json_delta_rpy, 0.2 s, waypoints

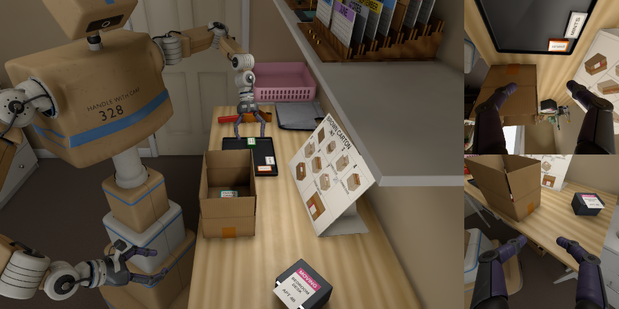R 415 -247 169, 30 81 -50, 94 -35 0, 50, tips 0 -33 146, 0 33 146. L 314 403 185, 36 -37 -86, 76 65 4, 84, tips 0 51 146, 0 -50 147. Base. Camera 854 -513 872, -46 66 -60, 83 56 -2

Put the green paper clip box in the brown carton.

{"right": {"position": {"x": -0.1, "y": 0.0, "z": 0.0}, "thumb": {"thumb_x": 0.0, "thumb_y": -0.7, "thumb_z": -0.2}, "index": {"index_x": 0.0, "index_y": -0.4, "index_z": 0.2}}, "left": {"position": {"x": -29.3, "y": 49.3, "z": -32.9}, "rotation": {"roll": 8.4, "pitch": 2.1, "yaw": -2.0}, "thumb": {"thumb_x": 0.0, "thumb_y": -0.2, "thumb_z": 0.0}, "index": {"index_x": 0.0, "index_y": -0.2, "index_z": 0.0}}}
